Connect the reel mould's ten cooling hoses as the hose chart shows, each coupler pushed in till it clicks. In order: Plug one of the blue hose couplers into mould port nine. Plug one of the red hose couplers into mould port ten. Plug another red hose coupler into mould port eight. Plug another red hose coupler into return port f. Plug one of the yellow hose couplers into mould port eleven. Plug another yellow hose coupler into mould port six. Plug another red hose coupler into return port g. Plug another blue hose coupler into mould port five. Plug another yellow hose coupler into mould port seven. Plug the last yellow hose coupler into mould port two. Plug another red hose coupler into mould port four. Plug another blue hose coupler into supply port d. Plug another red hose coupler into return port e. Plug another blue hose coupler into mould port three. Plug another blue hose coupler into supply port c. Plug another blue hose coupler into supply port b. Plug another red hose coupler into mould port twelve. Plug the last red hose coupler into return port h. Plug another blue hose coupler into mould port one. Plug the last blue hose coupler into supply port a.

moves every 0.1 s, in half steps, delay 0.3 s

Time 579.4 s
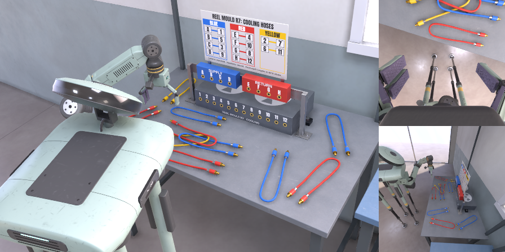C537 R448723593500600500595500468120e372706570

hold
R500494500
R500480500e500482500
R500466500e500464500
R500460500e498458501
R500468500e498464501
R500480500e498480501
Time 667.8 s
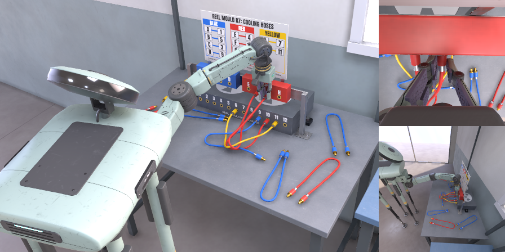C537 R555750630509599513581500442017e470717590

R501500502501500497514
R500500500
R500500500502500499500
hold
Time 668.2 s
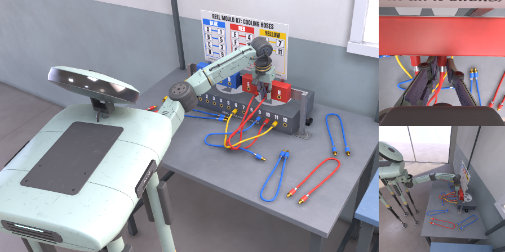C537 R555750630509599513581500442017e470717590

R500496500
R497480499
R488462499500504500500
R456458492501520502500e451474514
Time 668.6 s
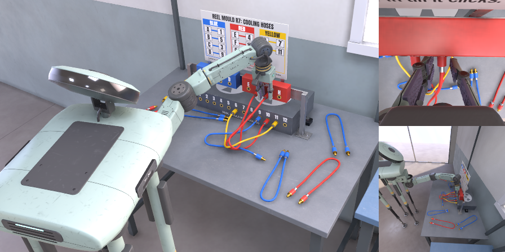C537 R555750630509599514581501442031e470717590

R420466490504534503500
R394482487504544503500
R386494484504548503500
R382502481504550503500e364510530
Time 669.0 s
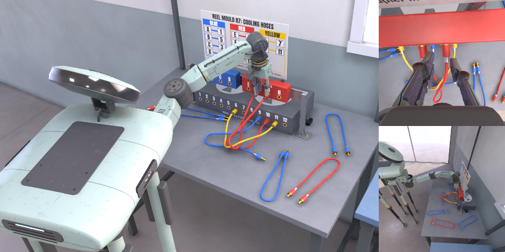C537 R549742629510599514575502434031e466713591

R386508488504552503500e374512519
R403532516504554503500
R430560547503556501500
R452578565503554501500
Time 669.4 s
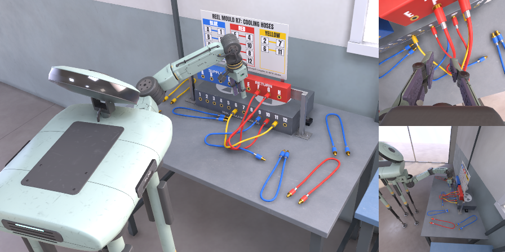C537 R525741626513598514548506412031e438714600

R460582573504552500500e462558509
R465584575506552499500e469552506
R468584576505550497500
R470582572505546497500
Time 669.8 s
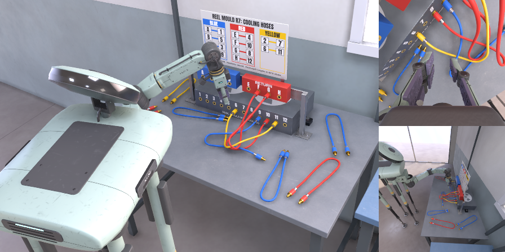C537 R510754637518598511510509401031e420724603

R471580565505544497500
R482568542504528498500
R492552520502512499500e493522499
R497526504503504501500e496510502
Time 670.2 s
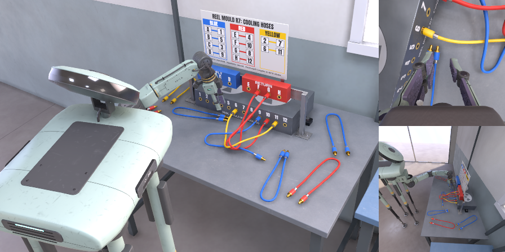C537 R504772653523597506474513404031e415736604

R498508501e498504501
Re498500501
hold
R498500501500500500497
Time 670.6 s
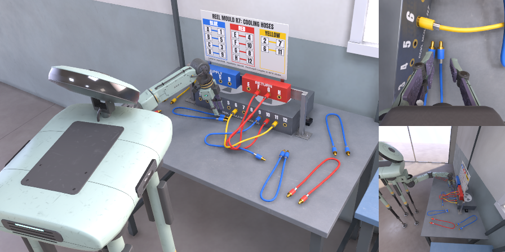C537 R502781657524597505464514408031e414742604

R484502508
R466508516500500500496
R451518523
R444528527
R456536523e472514493
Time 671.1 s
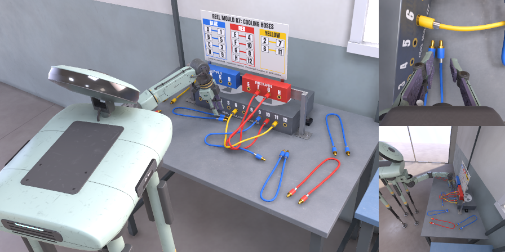C537 R500782658524597506464514408031e413742604

R473540517
R490540511
R498538505
R501524497
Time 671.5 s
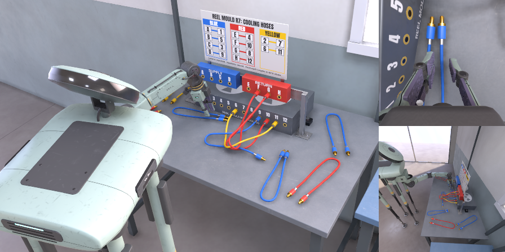C537 R490787663524597506465514408027e407746603

R501508488
R499500476
R500500467
R501500464
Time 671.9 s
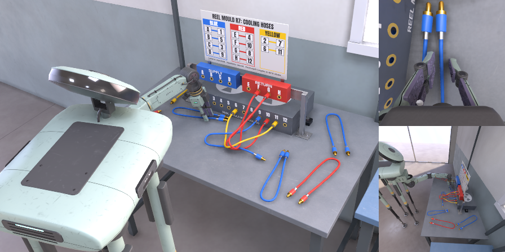C537 R489795664524597506464514408027e406749603

R500500467498500501503
R502496486e495494498
R506494504e505486502
Re508492503
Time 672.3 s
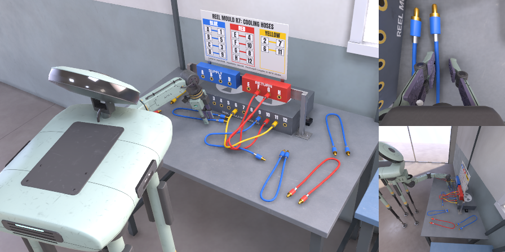C537 R489795658524597506465515408027e402751601

hold
hold
hold
hold
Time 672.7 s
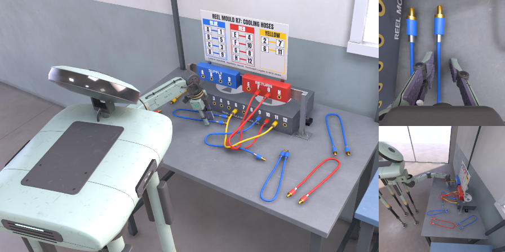C537 R489794657524597505465514407030e402749602

hold
R511500499496502502500
R525500497493502503500
R533500495490502503500
R532502493490502503500
R532502493490502503500
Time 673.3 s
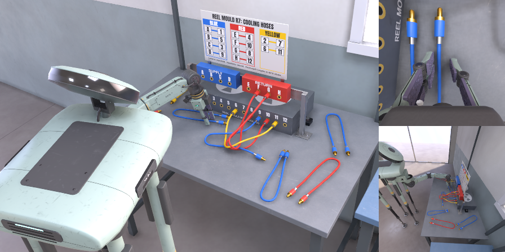C537 R491794656523597503464512408030e403749602

R532502493490502503500
R531502494493502503500
R526504494
R516504497498500501500
